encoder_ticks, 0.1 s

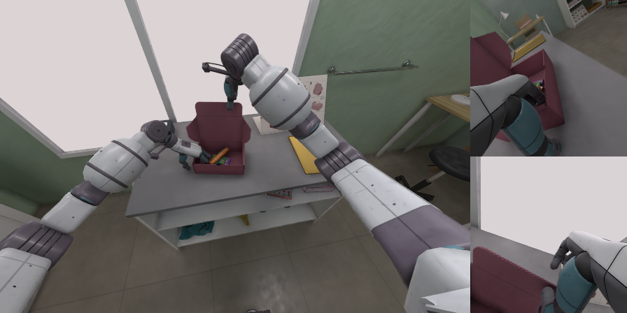R joints 81 23 -41 100 28 -100 53, 823 -76 269, 2 8 -100, 98 -18 0, 24, tips 24 27 133, 25 89 135, 8 54 93. L joints 66 36 -45 91 82 -75 -53, 700 114 22, 0 -2 -100, -4 100 -2, 57, tips 22 -19 153, 30 -96 154, 6 -98 154. Torso joints 459. Base. Head -8 49. Camera 200 -11 635, 66 -9 -75, -14 -99 0
2974,2307,1582,3182,2363,906,2647,24,24,27,133,25,89,135,8,54,93,2800,2458,1532,3082,2983,1193,1443,57,22,-19,153,30,-96,154,6,-98,154,459,0,0,2048,1958,2603

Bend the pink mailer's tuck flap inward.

2979,2301,1584,3149,2368,918,2634,24,24,27,133,25,89,135,8,54,93,2803,2452,1512,3072,2953,1191,1451,63,21,-19,153,29,-103,155,6,-102,156,458,0,0,2048,1958,2603
